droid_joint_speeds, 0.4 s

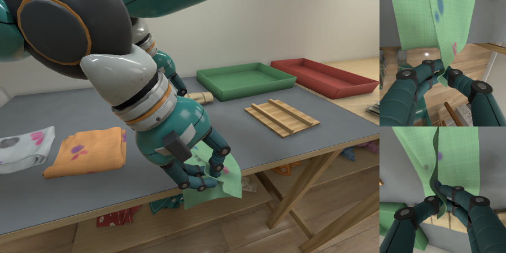R joints 88 17 -85 55 71 -90 -25, 556 -81 59, 12 -39 -91, 14 92 -37, 0, tips 0 -2 144, 12 4 147, -12 4 147. L joints 83 33 -90 108 -107 44 9, 332 -96 58, -3 -49 -87, 7 -87 49, 0, tips 0 5 146, 12 -3 147, -12 -6 148. Torso joints 485. Base. Head -15 38. Camera 192 -23 274, 76 -20 -62, -26 -97 0

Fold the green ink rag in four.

[-0.01, -0.29, -0.09, -0.38, -0.08, -0.02, -0.04, 1.00, 0.000, 0.000, 0.000, 0.000, 0.000, 0.000, 0.000, 0.000, 0.000, -0.25, 0.15, 0.00, 0.03, -0.14, -0.32, -0.15, 1.00, 0.000, 0.000, 0.000, 0.000, 0.000, 0.000, 0.000, 0.000, 0.000, 0.000, 0.000, 0.000, 0.000, 0.00, 0.00]
